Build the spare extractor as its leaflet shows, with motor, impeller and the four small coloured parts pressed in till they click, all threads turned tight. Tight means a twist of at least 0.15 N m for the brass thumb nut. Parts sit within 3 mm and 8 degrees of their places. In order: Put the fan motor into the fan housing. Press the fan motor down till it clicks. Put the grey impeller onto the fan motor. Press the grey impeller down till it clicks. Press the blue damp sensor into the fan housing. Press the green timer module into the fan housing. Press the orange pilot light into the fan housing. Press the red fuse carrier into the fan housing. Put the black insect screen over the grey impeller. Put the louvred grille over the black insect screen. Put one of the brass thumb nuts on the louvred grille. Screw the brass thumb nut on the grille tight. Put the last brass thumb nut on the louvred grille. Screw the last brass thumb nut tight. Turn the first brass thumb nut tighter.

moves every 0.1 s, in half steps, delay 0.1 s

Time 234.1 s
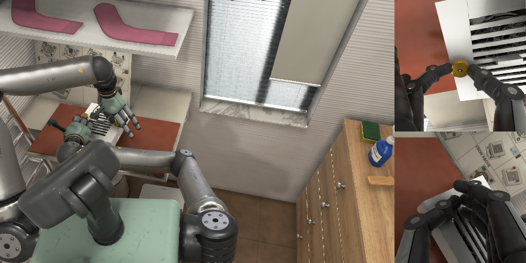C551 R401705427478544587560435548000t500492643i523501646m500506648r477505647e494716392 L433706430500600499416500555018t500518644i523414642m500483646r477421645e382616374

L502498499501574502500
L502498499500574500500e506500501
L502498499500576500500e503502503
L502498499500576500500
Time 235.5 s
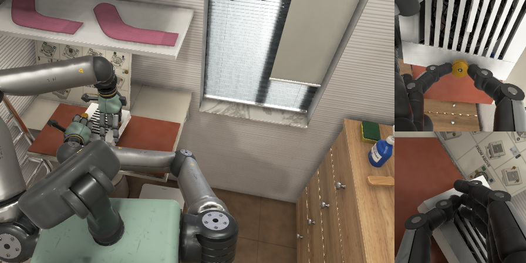C551 R401705427478544587560435548000t500493644i523501646m500507648r477506648e494716392 L433706430500600500513500599019t500519644i523414642m500482646r477422645e382616374

Lt500501500
Lm500500499
L502498499500492500500t500502499m500498499
L502498499500456500500t500504499m500496499
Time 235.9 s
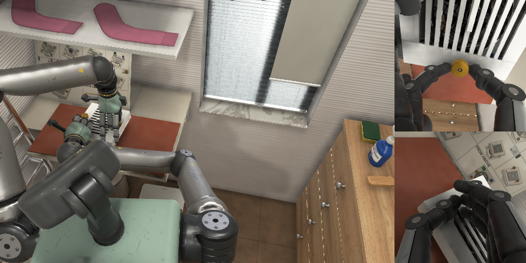C551 R401705427478544587560435548000t500493644i523501646m500507648r477506648e494716392 L433706430500600500511500599023t500521645i523414642m500480647r477421645e382616374

L502498499500416500500
L499500498500398500500t500503500i500498499m500498500r500497499
L499500498500394500500t500502501i500492494m500499501r500488493
L500500497500396500500r500483489e493518516
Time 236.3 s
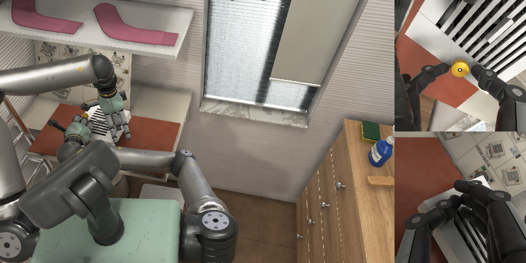C551 R401705427478544587560436548000t500493644i523501646m500507648r477506648e494716392 L433706430500600500452500587030t500524644i523412641m500477646r477419644e380619376

L502498496500398500500i500489491r500485490e503502503
L502498499500396500500i500488490r500488491
L502498499500396500500r500492493e506498501
L500500497500398500500i500492493r500494495
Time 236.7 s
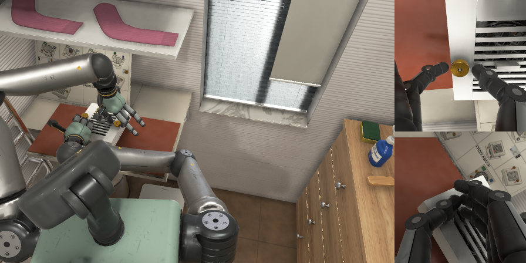C551 R401705427478544587560435548000t500493644i523501646m500507648r477506648e494716392 L433706430500600500404500527031t500525645i523405636m500476647r477402633e378621378

Rt500502499i500499500m500495498r500494498 L502498496500396500500i500494495e503500500
Rt500500499m500497498r500495498 L502500499500394500500i500494495e503500500
L502498499500396500500e504498499
L502498499500396500500e501500502
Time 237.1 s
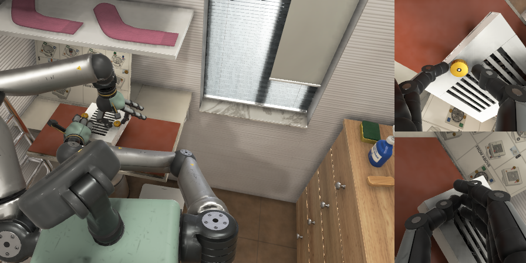C551 R401705427478544587560435548000t500493643i523501646m500507648r477506648e494716392 L433706429500600500413500451031t500525645i523400631m500477647r477397629e378621378

L502498496500396500500e499504506
Ri500501500 L503498497500394500500e501502502
L502500499500402500500
Rt500502500i500499500m500495499r500494498 L502500499501440502500
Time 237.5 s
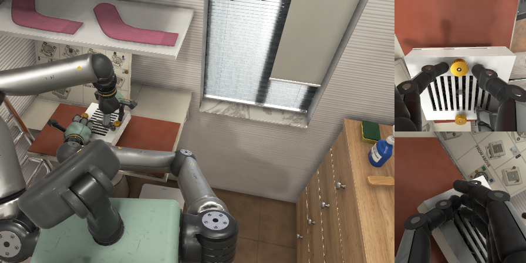C551 R401705427478544587560435548000t500493643i523501646m500507647r477506647e494716392 L433706429500600499473499404031t500525645i523398629m500477647r477397629e378621378

Rt500500501i500500501m500496499r500495498
Rt500502500i500499500r500494498 L503498497500498500500
Rt500499500i500501500r500495498
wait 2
L500498500t500497500m500504500
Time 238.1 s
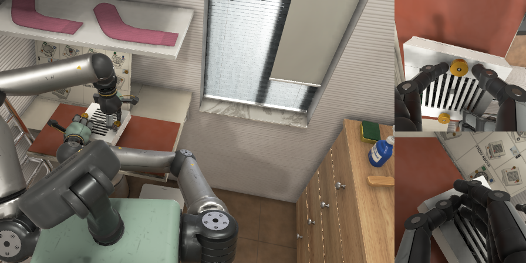C551 R401705427478544587560435548000t500493643i523501646m500507648r477506647e494716392 L433706429500600499490499400031t500525645i523398629m500477647r477397629e378622379

Rt500502499i500499499m500495498r500494498 L501498502t500495500m500505500
Lm500505500
Ri500499500 L502500499500502500500t500495500m500505500
Rt500500501i500500501m500497499r500495499 Lt500495500m500505500
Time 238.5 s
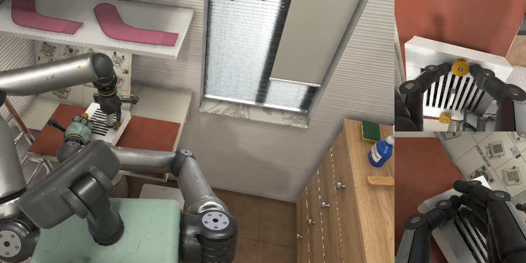C551 R401705427478544587560435548000t500493643i523500645m500506648r477506647e494716392 L433706430500600499490499401023t500521645i523398629m500481647r477397629e378622379

Lt500499500m500502499
Rt500499500 L502498499500502500500t500491497i500501501m500516494r500503502
Rr500495498 Lt500482492i500504504m500529486r500506505
Lt500476488i500508506m500537479r500506505
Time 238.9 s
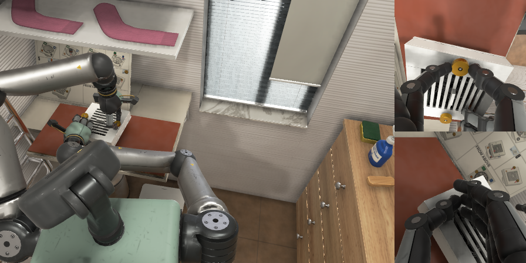C551 R401705427478544587560435548000t500493643i523501646m500507648r477506648e494716392 L433706430500600499488499401020t500520645i523398630m500482647r477399631e378622379

L502500499500506500500i500508506m500535480r500506505
Rt500502499i500499499m500495498r500494498 L502498499500532500500t500476489i500506505m500536480r500506505e505490493
L502498499500560500500i500507504r500507505
L502498499501574502500i500507504r500507504
